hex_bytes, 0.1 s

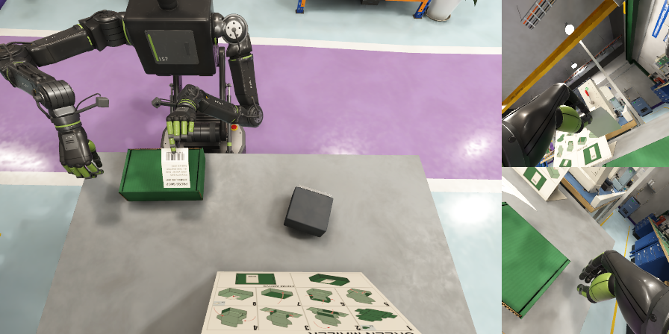R -436 724 374, 2 100 -1, 20 -2 -98, 8, tips 15 35 124, 21 58 125, 4 59 125, -12 59 121, -27 61 110. L -202 664 402, 1 34 -94, 0 94 34, 0, tips 15 -42 124, 17 -52 125, 6 -45 63, -10 -43 56, -22 -41 51. Base. Camera 1657, 1 89 46, 100 -2 0

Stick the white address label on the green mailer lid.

800800800800800800EAF80080080080080080080080080080080080080080080091A83E7A9800800800FFF800800800800800800800800800800800800800800800800800800
